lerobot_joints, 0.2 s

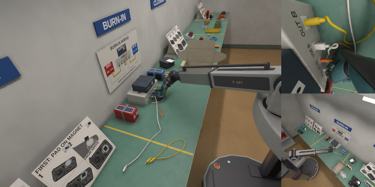R joints 41 70 230 57 -71 90, 718 -333 52, 84 54 0, -8 13 -99, 0, tips 11 49 120, 15 65 123, 6 34 72, -8 28 64, -17 31 56. Torso joints 702. Base. Camera 452 616 785, 29 -76 -58, -96 -25 -15
{"j1.pos": 41.4, "j2.pos": 70.4, "j3.pos": 229.8, "j4.pos": 57.0, "j5.pos": -70.9, "j6.pos": 90.1, "grip.pos": 0, "thumb_x.pos": 10.9, "thumb_y.pos": 48.8, "thumb_z.pos": 119.5, "index_x.pos": 15.3, "index_y.pos": 65.1, "index_z.pos": 122.6, "middle_x.pos": 6.1, "middle_y.pos": 34.3, "middle_z.pos": 72.3, "ring_x.pos": -7.9, "ring_y.pos": 28.4, "ring_z.pos": 64.5, "little_x.pos": -17.1, "little_y.pos": 31.1, "little_z.pos": 56.4, "t1.pos": 701.8, "forward.pos": 0.0, "left.pos": 0.0, "turn_left.pos": 0.0}

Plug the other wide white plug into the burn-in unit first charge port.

{"j1.pos": 41.4, "j2.pos": 70.1, "j3.pos": 224.9, "j4.pos": 57.5, "j5.pos": -70.4, "j6.pos": 89.5, "grip.pos": 0, "thumb_x.pos": 22.3, "thumb_y.pos": 84.8, "thumb_z.pos": 93.0, "index_x.pos": 24.7, "index_y.pos": 20.6, "index_z.pos": 100.3, "middle_x.pos": 7.1, "middle_y.pos": 33.6, "middle_z.pos": 71.0, "ring_x.pos": -8.2, "ring_y.pos": 28.3, "ring_z.pos": 63.4, "little_x.pos": -16.7, "little_y.pos": 31.2, "little_z.pos": 57.2, "t1.pos": 701.8, "forward.pos": 0.1, "left.pos": 0.0, "turn_left.pos": 0.0}
